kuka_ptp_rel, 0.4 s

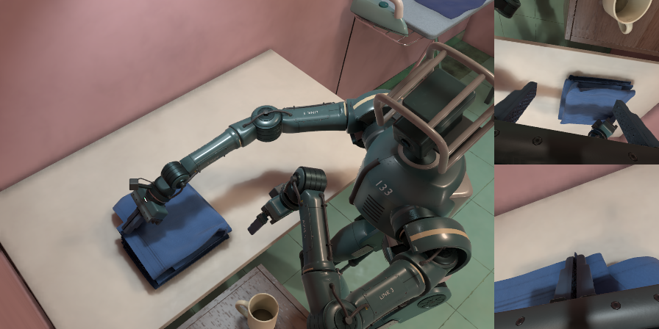R joints 84 8 -95 39 -96 32 8, 766 -46 920, 69 34 -64, 44 -90 0, 3. L joints 100 33 -74 122 90 -93 33, 387 54 1068, 33 -18 -93, 81 56 17, 110. Torso joints 357. Base. Camera 548 736 2107, -9 -64 -77, -99 10 3

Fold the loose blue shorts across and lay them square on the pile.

R: PTP_REL {A1 -0.29, A2 0.26, A3 0.24, A4 -0.86, A5 0.26, A6 -0.33, A7 -0.83}
R: GRIP(0.0)
